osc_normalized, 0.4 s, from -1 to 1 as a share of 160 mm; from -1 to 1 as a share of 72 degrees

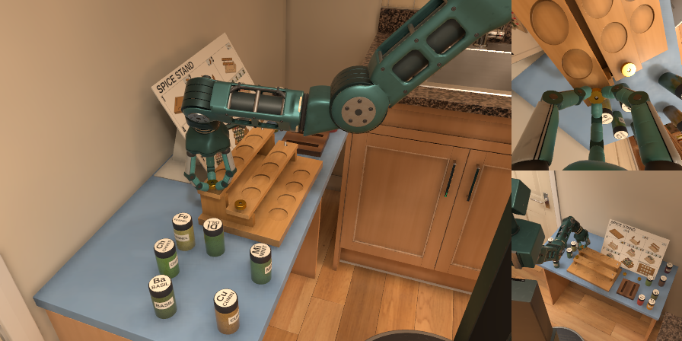R 570 -137 117, 0 0 -100, -13 99 0, 18, tips 0 -18 152, 15 9 151, -15 9 151. Base. Camera 446 626 680, 3 -82 -57, -100 -2 -3

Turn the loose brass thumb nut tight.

[-0.005, 0.002, -0.001, -0.003, 0.001, -0.212, 0.96, 0.000, 0.000, 0.000, 0.000, 0.000, 0.000, -0.010, -0.001, 0.005, 0.000, 0.000, 0.000]
